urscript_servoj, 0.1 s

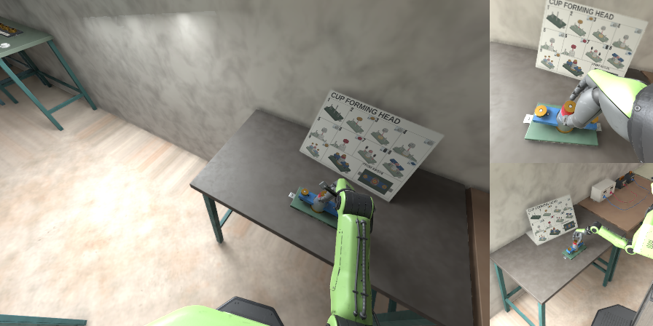R joints 9 3 99 -65 38, 562 -164 109, 18 32 -93, 87 -50 0, 23, tips 14 20 124, 15 74 125, 6 43 74, -10 40 66. Torso joints 818. Base. Camera 123 18 767, 60 15 -78, 25 -97 0
servoj([0.1485, 0.0518, 1.7198, -1.1378, 0.6621])
rq_move(194)
set_thumb([0.014, 0.020, 0.124])
set_index([0.015, 0.074, 0.125])
set_middle([0.006, 0.043, 0.074])
set_ring([-0.010, 0.040, 0.066])
set_torso([0.818])
set_base([0.000, 0.000, 0.0000])

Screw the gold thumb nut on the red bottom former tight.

servoj([0.1854, 0.0448, 1.6993, -1.1904, 0.5222])
rq_move(193)
set_thumb([0.015, 0.020, 0.124])
set_index([0.015, 0.073, 0.125])
set_base([0.000, 0.000, 0.0003])
